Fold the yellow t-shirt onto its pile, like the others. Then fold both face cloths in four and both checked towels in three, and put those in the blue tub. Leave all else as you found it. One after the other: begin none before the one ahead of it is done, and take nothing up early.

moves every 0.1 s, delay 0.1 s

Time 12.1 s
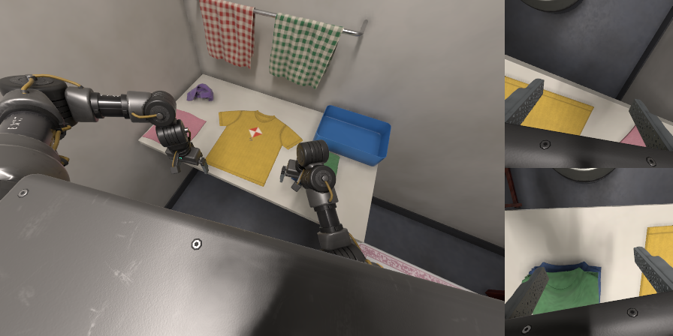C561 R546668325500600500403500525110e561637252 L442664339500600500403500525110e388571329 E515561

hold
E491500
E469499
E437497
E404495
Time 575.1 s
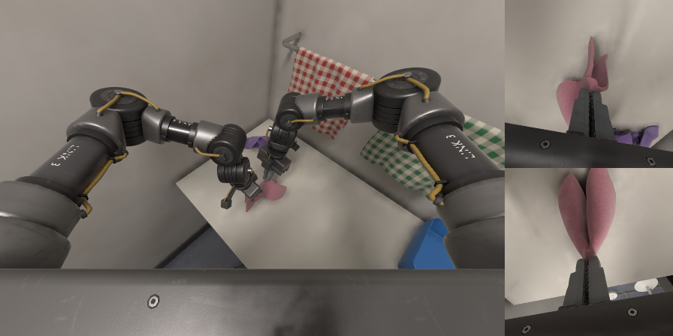C556 R514657339482597482570500429003e577561330 L499657324519597518430500571003e431570328 E500556

R484520484 L483520483e490514495
R484520484 L483520483
R483521483 L483521483
R483520483 L483521484
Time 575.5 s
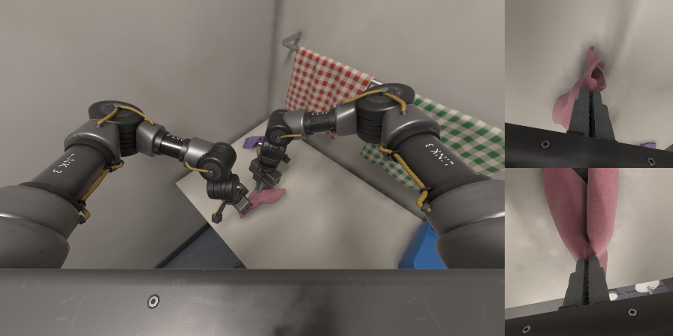C556 R506666332482597482570500428003e571568329 L492666317519596518430500571003e425577326 E500556

R483519483 L482520483
R482520482 L482520483
R483519483e482513496 L483519483
R484517484 L483517483
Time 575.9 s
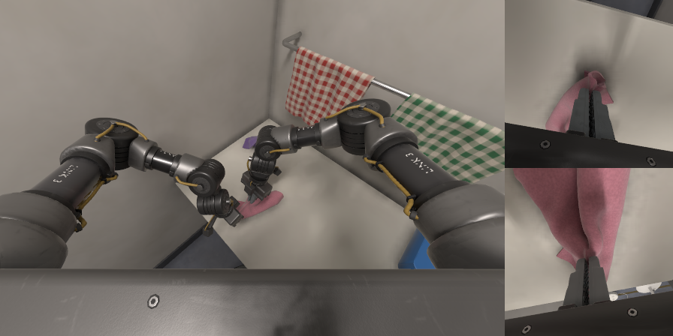C556 R499675324482597482570500428003e563576328 L484675310519597518430500571003e417585321 E500556

R485514486 L485514486
R488511489 L488511489
R492508492 L491508491
R497504495
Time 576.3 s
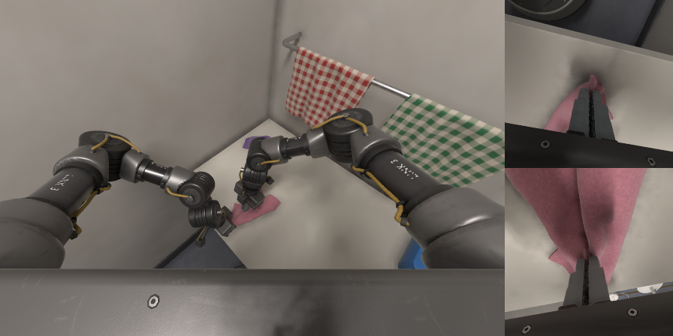C556 R494680319482597482570500428003e558580326 L479680305519596518430500571003e412590317 E500556

L499501498
L501500499500500501500
hold
R500500500 L500500500
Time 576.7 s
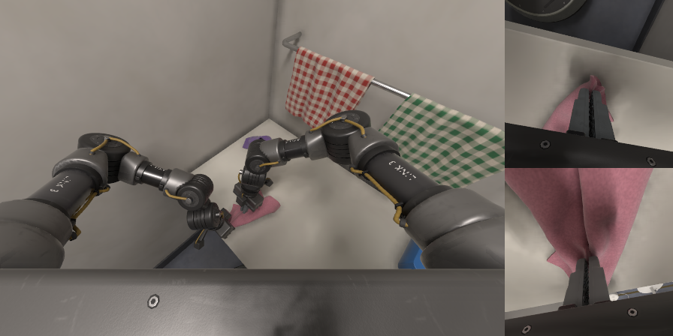C556 R493680319482597482570500428003e558580326 L479680304518597518430500572003e412590317 E500556

R500500500500500500524
R500499500
hold
R500498500 L500500500
R500498500
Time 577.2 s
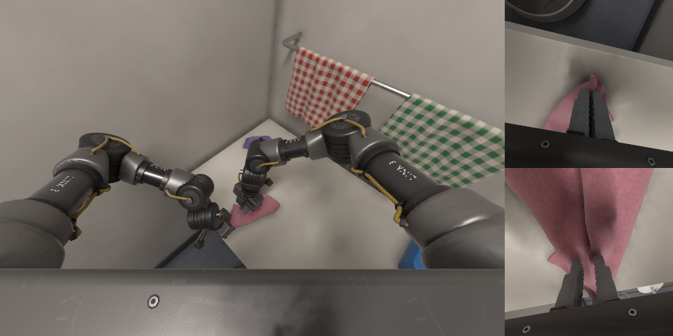C556 R493680319482597482570500428027e558580326 L479680304518597518430500572003e412590317 E500556

R500498500
R500498500
hold
hold
